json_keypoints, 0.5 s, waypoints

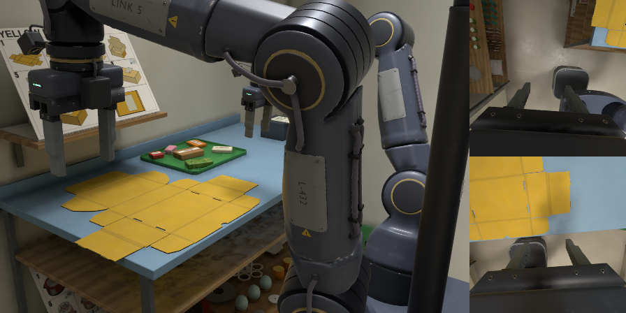R 511 -305 1024, 9 0 -100, 0 -100 0, 70. L 352 357 1148, 5 0 -100, 0 -100 0, 67. Base. Camera -161 714 1346, 56 -77 -31, -81 -59 1
{"right": {"points": [500.6, -304.7, 1143.3, 511.1, -259.7, 1023.8, 511.1, -349.7, 1023.8]}, "left": {"points": [346.5, 357.1, 1268.3, 352.2, 313.7, 1148.4, 352.1, 400.9, 1148.5]}, "base": [0.0, 0.0, 0.000]}

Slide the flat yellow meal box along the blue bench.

{"right": {"points": [593.7, -321.5, 1070.2, 623.0, -311.6, 953.8, 622.9, -331.6, 953.8]}, "left": {"points": [439.0, 283.9, 1197.3, 455.6, 274.2, 1078.4, 455.5, 294.6, 1078.4]}, "base": [-0.1, 0.1, 0.000]}
